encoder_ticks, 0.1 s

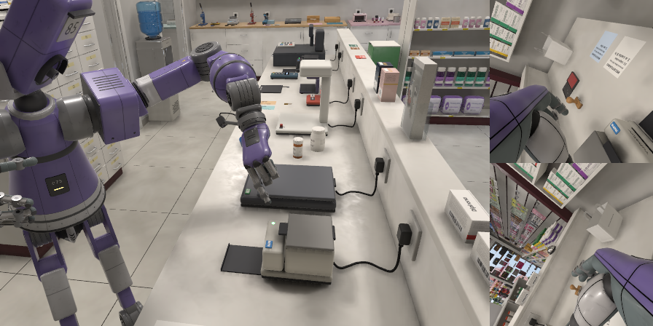R joints 63 49 -15 143 -121 67 -57, 429 -61 361, 20 97 -15, 95 -23 -21, 96, tips 15 -12 123, 21 106 124, 4 106 125, -13 107 122. L joints 0 111 20 104 101 -40 -29, 524 384 229, 30 31 -90, -71 70 1, 71, tips 15 12 123, 15 -105 124, 6 -43 74, -10 -41 66. Torso joints 467. Camera 1063 -52 649, -73 50 -46, 58 81 -4
2768,2600,1873,3678,672,2810,1398,96,15,-12,123,21,106,124,4,106,125,-13,107,122,2053,3308,2276,3235,3202,1597,1713,71,15,12,123,15,-105,124,6,-43,74,-10,-41,66,467

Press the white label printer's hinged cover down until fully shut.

done
